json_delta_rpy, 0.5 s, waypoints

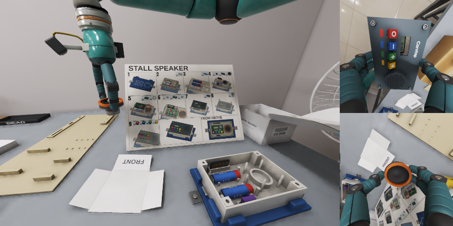R 470 -162 174, 0 1 -100, 98 -17 0, 49, tips 0 -33 145, 12 33 147, -12 33 146. L 335 269 134, 0 1 -100, 99 -17 0, 97, tips 0 58 145, 12 -56 147, -12 -56 147. Base. Head -46 22. Camera 172 -66 254, 64 -67 -37, -72 -69 0

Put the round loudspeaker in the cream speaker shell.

{"right": {"position": {"x": 0.3, "y": -0.4, "z": -0.1}, "grip": 0.27, "thumb": {"thumb_x": 0.0, "thumb_y": 16.8, "thumb_z": -3.9}, "index": {"index_x": 0.0, "index_y": -13.0, "index_z": -2.2}, "middle": {"middle_x": 0.0, "middle_y": -15.0, "middle_z": -3.0}}, "left": {"position": {"x": 0.3, "y": -0.4, "z": 0.4}, "grip": 0.65, "thumb": {"thumb_x": 0.0, "thumb_y": -46.9, "thumb_z": -6.0}, "index": {"index_x": 0.0, "index_y": 34.1, "index_z": -3.0}, "middle": {"middle_x": 0.0, "middle_y": 33.2, "middle_z": -2.7}}, "base": {"forward": -4.5, "left": -4.5, "turn_left": -1.2}}
